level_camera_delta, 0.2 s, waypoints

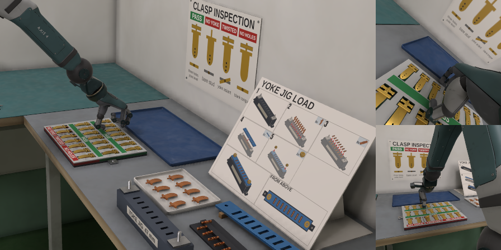R -199 652 1655, -2 100 5, 89 0 46, 32, tips 17 15 108, 16 79 110, 6 44 65. Base. Camera 672, 2 35 94, 100 -6 0

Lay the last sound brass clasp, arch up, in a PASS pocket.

R501470490499500499526t499482516i499526514m500500506
